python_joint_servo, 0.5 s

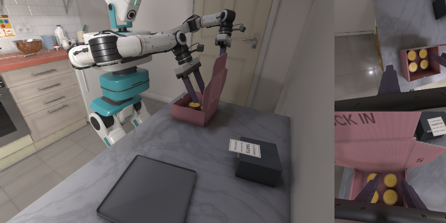R joints 103 16 -93 97 -102 79 88, 521 17 922, 43 12 -90, -5 -99 -15, 66. L joints 124 54 -112 87 -61 85 -144, 510 278 986, 10 -25 -96, 7 -96 26, 0. Torso joints 261. Base. Camera 811 -626 1242, -52 70 -50, 81 59 -1
right.servo_j([1.800, 0.277, -1.617, 1.700, -1.774, 1.378, 1.541])
right.gripper.move(0.066)
left.servo_j([2.162, 0.934, -1.948, 1.519, -1.071, 1.475, -2.519])
left.gripper.move(0.000)
torso.move(0.261)
base.move(0.000, 0.000, 0.000)

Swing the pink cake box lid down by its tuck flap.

right.servo_j([1.644, 0.508, -1.299, 1.438, -1.155, 1.406, 1.549])
left.servo_j([2.097, 0.795, -1.930, 1.338, -1.047, 1.466, -2.481])
